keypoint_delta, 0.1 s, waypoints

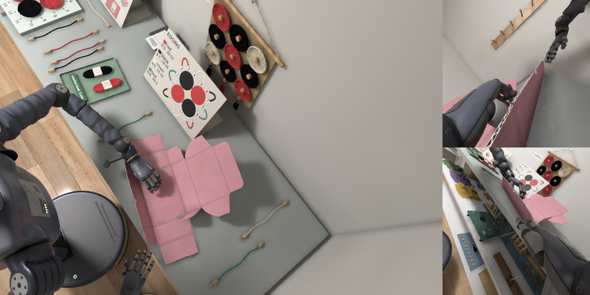R -121 1374 -60, 9 96 26, 32 -27 91, 28, tips 55 104 75, 27 143 97, 5 150 106, -17 145 97, -40 123 85. L -83 1347 287, 44 75 -50, -48 67 57, 24, tips 15 -32 120, 21 -71 125, 4 -71 125, -12 -72 121, -27 -74 109. Camera 2169, 16 93 34, 99 -17 0

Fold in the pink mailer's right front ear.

R521501543501500505494502498t501500499i500500500m500503496r500500501l500500500 L501516502481525520516481482t500535503i502500500m500500500r500500500l499500500
